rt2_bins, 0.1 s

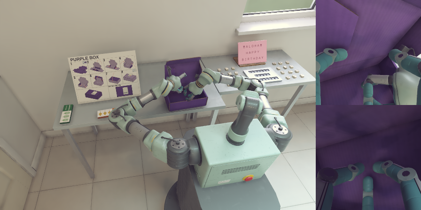R 557 19 822, 32 34 -89, -60 -65 -46, 18, tips 0 -16 146, 15 8 147, -16 8 147. L 581 74 943, 70 -56 -43, -3 -63 77, 76, tips 0 45 147, 40 -23 147, -39 -23 147. Base. Camera -358 354 1724, 69 -10 -72, -16 -99 -2

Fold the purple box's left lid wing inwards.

0 128 128 128 128 128 128 201 128 128 128 128 128 128 128 128 128 126 129 128 128 128 126 116 128 128 128 128 128 128 128 128 128 128 128 128
